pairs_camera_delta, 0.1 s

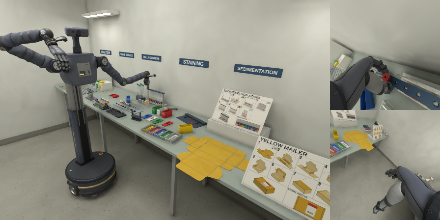R -657 -278 1179, -2 93 36, 82 22 -53, 96, tips 15 -12 123, 21 106 124, 4 106 125, -13 107 122, -28 104 102. L -219 -291 2357, -1 93 36, 12 36 -93, 29, tips 15 -25 124, 24 -68 125, 6 -69 125, -10 -40 65, -22 -40 58. Base. Camera 777, 2 -93 -36

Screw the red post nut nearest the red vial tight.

R: position x=+0 y=+0 z=+0 thumb thumb_x=+0 thumb_y=+0 thumb_z=+0 | L: position x=-1 y=+0 z=+0 rotation rx=+0.4 ry=-15.2 rz=-5.2 grip=-1 thumb thumb_x=+0 thumb_y=+0 thumb_z=+0 index index_x=+0 index_y=+0 index_z=+0 middle middle_x=+0 middle_y=+0 middle_z=+0 ring ring_x=+0 ring_y=+0 ring_z=+1 little little_x=+0 little_y=+0 little_z=+0 | base forward=+0 left=+0 turn_left=+0.0
